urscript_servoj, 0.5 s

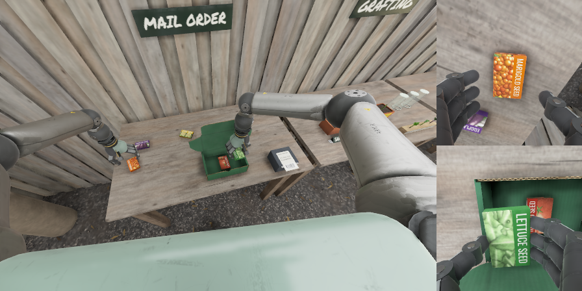R joints 80 29 -102 88 -73 -8 47, 537 -152 124, 1 1 -100, -20 98 1, 50, tips 0 -34 145, 23 33 147, 0 33 147, -23 33 147. L joints 81 46 -116 60 -58 10 47, 582 454 74, 0 0 -100, -47 88 0, 77, tips 0 48 145, 23 -46 147, 0 -47 147, -23 -46 147. Torso joints 915. Base. Head -6 55. Camera 129 -6 781, 57 -6 -82, -10 -99 0
servoj([1.4026, 0.5144, -1.7742, 1.5413, -1.2676, -0.1431, 0.8211]) # right
rq_move(154) # right
set_thumb([0.000, -0.034, 0.145]) # right
set_index([0.023, 0.033, 0.147]) # right
set_middle([0.000, 0.033, 0.147]) # right
set_ring([-0.023, 0.033, 0.147]) # right
servoj([1.4166, 0.7996, -2.0234, 1.0552, -1.0132, 0.1663, 0.8158]) # left
rq_move(99) # left
set_thumb([0.000, 0.048, 0.145]) # left
set_index([0.023, -0.046, 0.147]) # left
set_middle([0.000, -0.047, 0.147]) # left
set_ring([-0.023, -0.046, 0.147]) # left
set_torso([0.915])
set_base([0.000, 0.000, 0.0000])
set_head([-0.1035, 0.9575])

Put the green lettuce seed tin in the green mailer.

servoj([1.3066, 0.3177, -1.8030, 1.3736, -1.1978, -0.1872, 0.8989]) # right
rq_move(184) # right
set_thumb([0.000, -0.019, 0.141]) # right
set_index([0.023, 0.025, 0.145]) # right
set_middle([0.000, 0.025, 0.145]) # right
set_ring([-0.023, 0.024, 0.145]) # right
servoj([1.4173, 0.8001, -2.0228, 1.0583, -1.0136, 0.1640, 0.8179]) # left
rq_move(98) # left
set_thumb([0.000, 0.049, 0.145]) # left
set_index([0.023, -0.047, 0.147]) # left
set_ring([-0.023, -0.047, 0.147]) # left
set_base([0.000, 0.000, 0.0002])
